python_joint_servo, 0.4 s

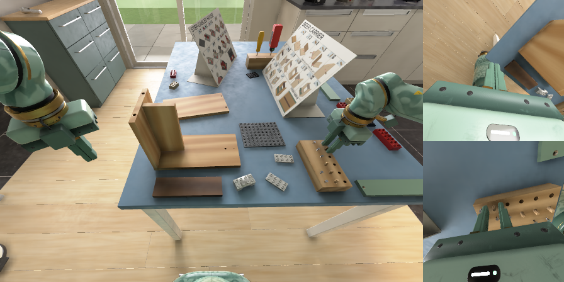R joints 97 64 -95 93 -122 96 -92, 523 -400 54, 0 0 -100, -100 -3 0, 22. L joints 123 68 -100 130 138 -112 129, 401 281 181, 0 0 -100, 51 -86 0, 0. Torso joints 232. Base. Head 0 50. Camera 190 0 481, 64 0 -77, 0 -100 0
right.servo_j([1.701, 1.126, -1.659, 1.620, -2.129, 1.674, -1.603])
right.gripper.move(0.022)
left.servo_j([2.144, 1.180, -1.748, 2.262, 2.401, -1.954, 2.245])
left.gripper.move(0.000)
torso.move(0.232)
base.move(0.000, 0.000, 0.000)
head.move(-0.001, 0.874)

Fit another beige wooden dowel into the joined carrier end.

right.servo_j([1.702, 1.127, -1.659, 1.622, -2.129, 1.676, -1.604])
right.gripper.move(0.000)
left.gripper.move(0.005)
